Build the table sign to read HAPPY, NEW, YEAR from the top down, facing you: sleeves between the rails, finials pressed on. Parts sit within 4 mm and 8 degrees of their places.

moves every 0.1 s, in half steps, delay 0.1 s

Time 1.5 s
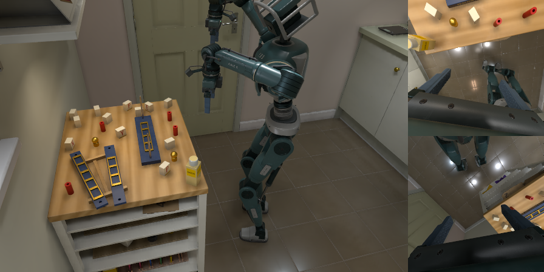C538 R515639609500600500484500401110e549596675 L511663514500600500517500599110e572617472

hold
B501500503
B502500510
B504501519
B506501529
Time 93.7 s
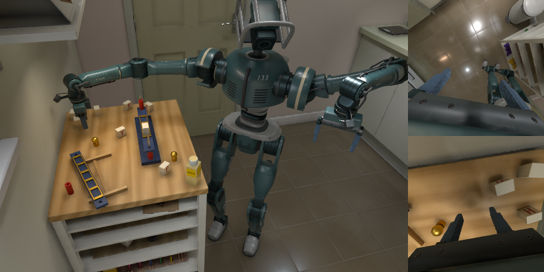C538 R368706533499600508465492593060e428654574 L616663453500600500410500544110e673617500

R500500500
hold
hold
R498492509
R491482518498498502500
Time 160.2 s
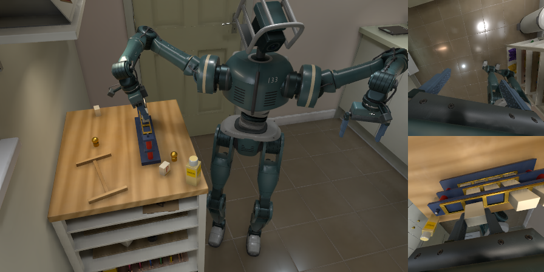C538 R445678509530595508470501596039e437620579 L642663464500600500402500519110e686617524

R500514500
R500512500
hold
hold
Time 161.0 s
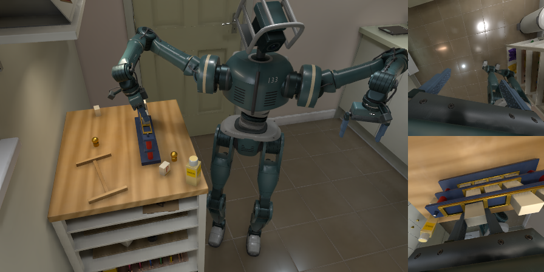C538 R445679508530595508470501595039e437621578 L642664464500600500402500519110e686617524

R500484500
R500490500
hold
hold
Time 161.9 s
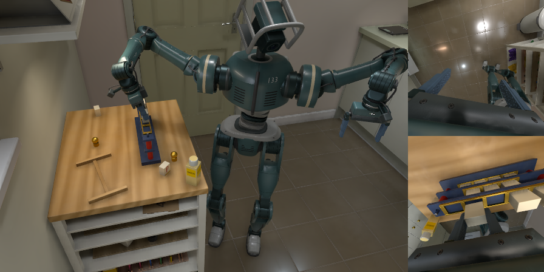C538 R445678509530595508471501596039e438620579 L642663464500600500402500519110e686617524

R500512500
R500512500
hold
hold
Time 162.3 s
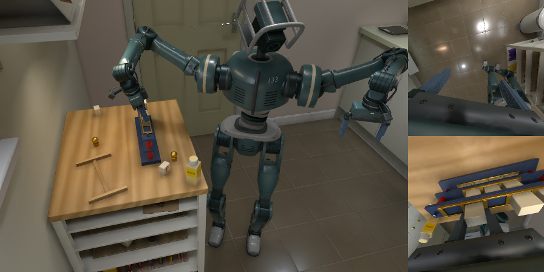C538 R445679509530595508471501596039e437620579 L642663464500600500402500519110e686617524

hold
R498500498
R498490498
R498484500
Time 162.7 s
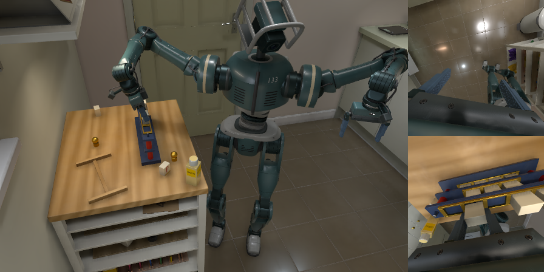C538 R445679509530595508471501596039e437620579 L642664464500600500402500519110e686617524

R500484500
R500490500
hold
R500500500
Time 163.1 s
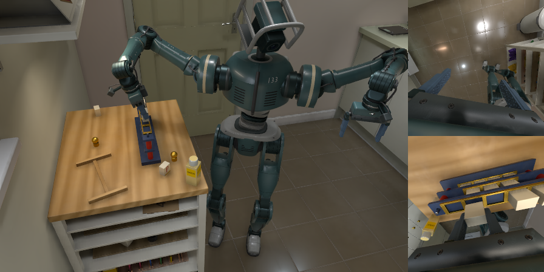C538 R445676509529595508471501596039e438619579 L642663464500600500402500519110e686617524

hold
hold
R500508500
R500514500
R500516500
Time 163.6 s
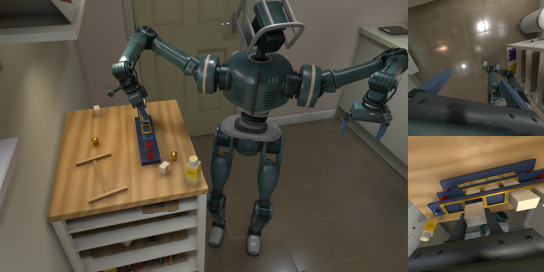C538 R445677509530595508471501596039e438620579 L642663464500600500402500519110e686617524

R500514498
R500510498
R498512500
R498512498
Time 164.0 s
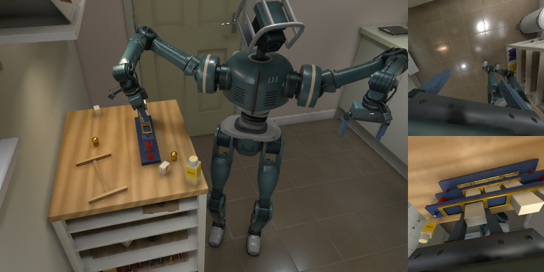C538 R445679509530595508471501596039e437620579 L642663464500600500402500519110e686617524

hold
hold
R496500499
R496490499
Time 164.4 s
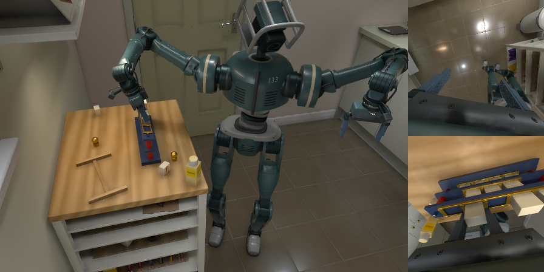C538 R445679509530595508471501596039e437620578 L642664464500600500402500519110e686617524

R498486500
R502484500
R502490500
hold
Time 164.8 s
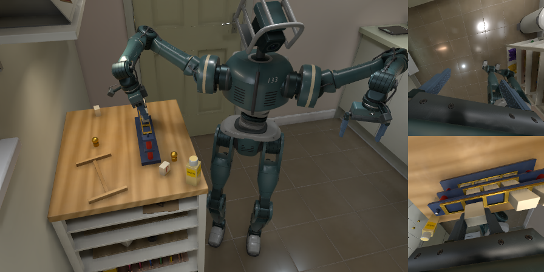C538 R445676508529595508471501596039e438620579 L642663464500600500402500519110e686617524

hold
R500508500
R502514500502498498500
R502516500
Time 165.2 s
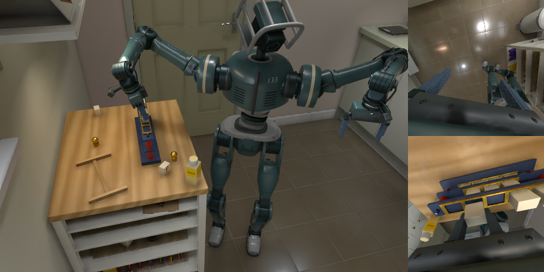C538 R445677508530595508471501596039e438620579 L642663464500600500402500519110e686617524

R500512498
R500506500
hold
hold
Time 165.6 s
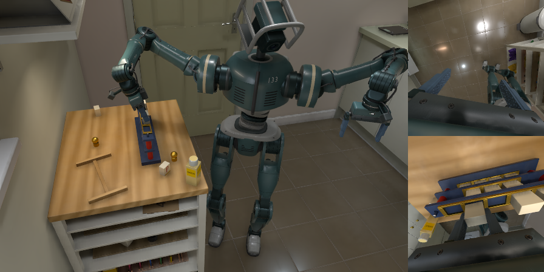C538 R445679509531595509470501595039e437621578 L642663464500600500402500519110e686617524

hold
R498498498
R496490499
R496486499
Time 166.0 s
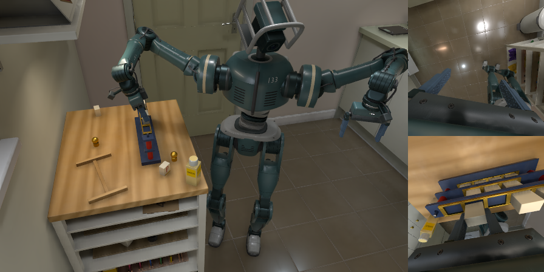C538 R445678508530595509470500595039e437620578 L642664464500600500402500519110e686617524

R498488498
hold
hold
hold
R498508500498504500500
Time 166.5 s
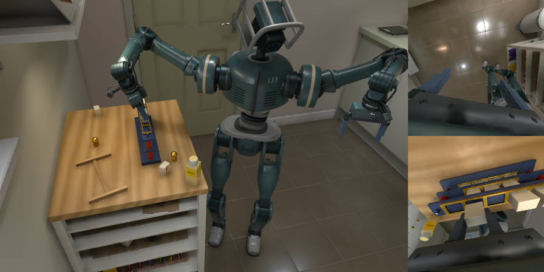C538 R444677508530595509470500595039e437620578 L642663464500600500402500519110e686617524

R498514500498506502500
R498516500
R500514500
R500508500
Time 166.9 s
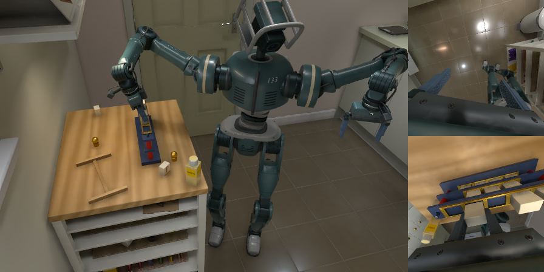C538 R444679508529595508473501596039e437620578 L642663464500600500402500519110e686617524

R500502500
hold
hold
R500500500500500500514
hold
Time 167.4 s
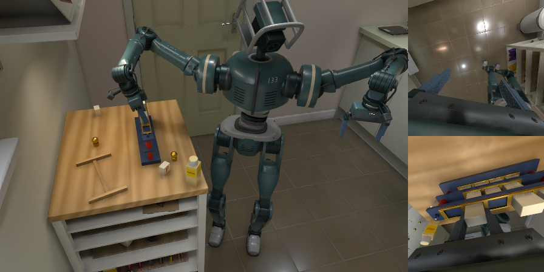C538 R444680508530595508473501596039e437620578 L642663464500600500402500519110e686617524

hold
hold
R500490500
R500472500
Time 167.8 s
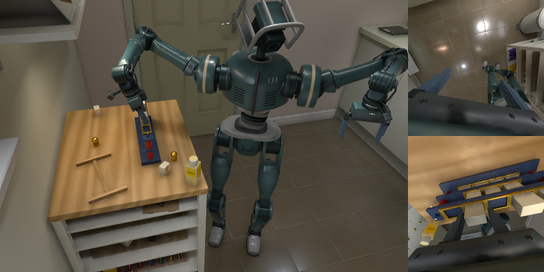C538 R444680508530595508473501596053e437620578 L642663464500600500402500519110e686617524

R494456499500502500500
R483448495500504502500
R465456491498510502500
R451478487499518504500
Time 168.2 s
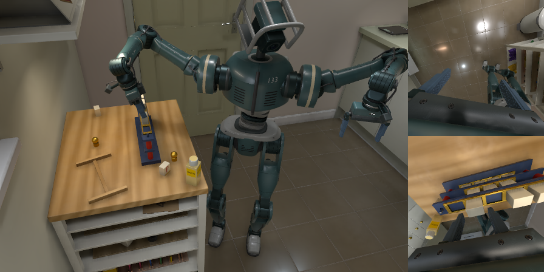C538 R442671508529595507474500597053e438618578 L642663464500600500402500519110e686617524

R439500502499526506500
R430516526500534508500
R422528550500542508493
R422536569500546510500
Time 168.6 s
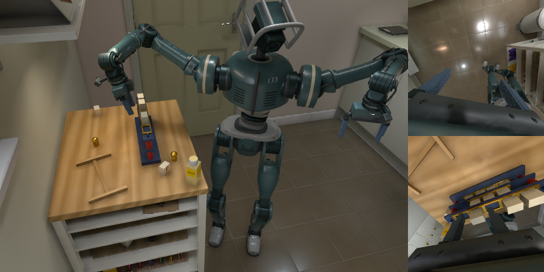C538 R429670509526597502493500600053e439617580 L642664464500600500402500519110e686617524

R421540577500548512500
R422540579502548512500
R420540581504548509500
R420540581504548509500
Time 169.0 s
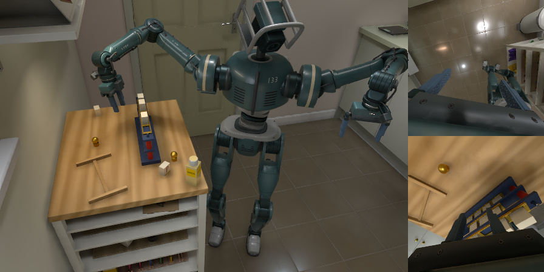C538 R410680527517598494533500594046e447614591 L642663464500600500402500519110e686617524

R420540581506548511500
R422540581508548511500
R422538581508548509500
R422540581508548509500
